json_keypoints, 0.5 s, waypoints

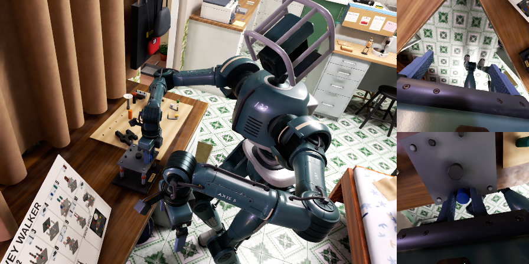R 443 -100 129, 0 0 -100, -64 -77 0, 29. L 496 310 292, 0 0 -100, 0 -100 0, 110. Base. Camera 672 685 930, -37 -69 -62, -92 37 15
{"right": {"points": [442.4, -100.0, 249.4, 458.7, -81.0, 129.5, 427.0, -118.8, 129.3]}, "left": {"points": [495.7, 309.6, 411.6, 495.7, 244.5, 291.7, 495.6, 374.5, 291.6]}, "base": [0.0, 0.0, 0.000]}

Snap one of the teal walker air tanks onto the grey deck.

{"right": {"points": [429.1, -132.1, 288.5, 446.9, -111.6, 168.6, 412.5, -152.7, 168.5]}, "left": {"points": [495.7, 309.7, 411.6, 495.7, 244.6, 291.6, 495.6, 374.6, 291.5]}, "base": [0.0, 0.1, 0.000]}
